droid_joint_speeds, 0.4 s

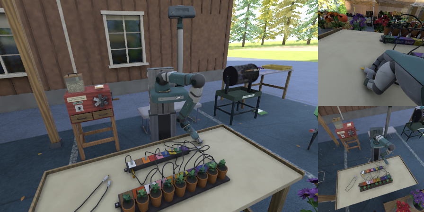R joints -35 80 130 -80 49, 344 240 -4, 4 59 -81, 100 -5 2, 1, tips 18 35 105, 18 57 107, 7 44 67. Torso joints 792. Base. Camera 1317 -181 712, -93 10 -37, 13 99 -5

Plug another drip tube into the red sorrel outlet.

[0.00, -0.08, 0.07, 0.00, 0.00, 1.00, 0.000, 0.000, 0.000, -0.001, -0.004, -0.001, 0.000, 0.003, -0.007, 0.000, 0.000, 0.000, 0.000]
